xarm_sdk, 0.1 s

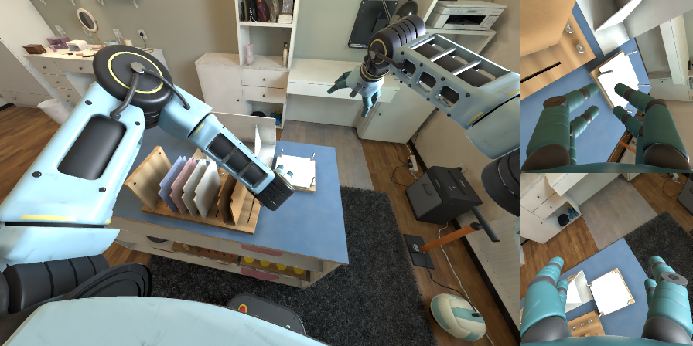R 732 -100 1156, 62 4 -79, -33 -89 -30, 112, tips 19 -66 131, 19 66 131, -19 66 131, -19 -66 131. L 504 72 944, 70 8 -71, 67 -41 62, 20, tips 19 18 131, 19 -18 131, -19 -18 131, -19 18 131. Base. Head 17 50. Camera 129 22 1424, 62 19 -76, 29 -96 0
right.set_servo_cartesian([732.3, -99.8, 1156.2, -158.9, -32.6, -32.0])
right.set_gripper_position(850)
right.move_thumb(18.6, -66.0, 131.1)
right.move_index(18.6, 65.9, 131.1)
right.move_middle(-18.6, 65.8, 131.2)
right.move_ring(-18.6, -65.8, 131.2)
left.set_servo_cartesian([503.9, 71.8, 943.9, 139.0, -19.9, 75.0])
left.set_gripper_position(152)
left.move_thumb(18.9, 18.3, 130.9)
left.move_index(18.6, -17.9, 130.8)
left.move_middle(-18.6, -18.2, 131.3)
left.move_ring(-18.6, 18.1, 131.4)
base.move(0.0, 0.0, 0.0)
head.move(16.9, 49.6)

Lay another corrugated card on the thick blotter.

right.set_servo_cartesian([732.3, -99.5, 1156.0, -159.0, -32.7, -32.0])
right.move_thumb(18.6, -65.8, 131.2)
right.move_index(18.6, 65.7, 131.2)
right.move_middle(-18.6, 65.7, 131.2)
right.move_ring(-18.6, -65.7, 131.2)
left.set_servo_cartesian([481.2, 103.3, 992.0, 157.6, -22.5, 53.4])
left.set_gripper_position(153)
left.move_index(18.6, -18.5, 130.8)
base.move(0.0, -0.1, 0.0)
